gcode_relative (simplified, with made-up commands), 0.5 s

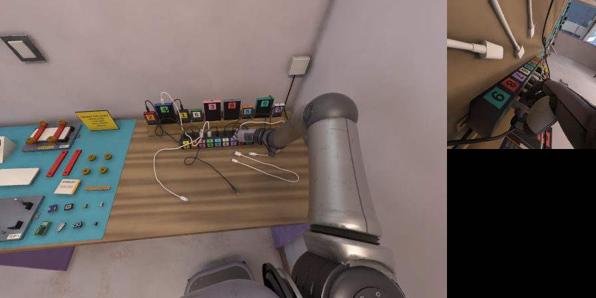R 622 -229 895, 88 -7 -47, 6 100 -5, 4, tips 13 28 91, 15 50 93, 6 38 53, -8 36 47. Base. Head -15 53. Camera 121 -20 1484, 58 -15 -80, -26 -97 0

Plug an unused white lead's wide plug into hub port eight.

G91 G1 X-0.4 Y-0.1 Z-2.9 A0.7 B-0.3 C0.2 S0.0
M100 (thumb) 0.4 -0.8 1.2
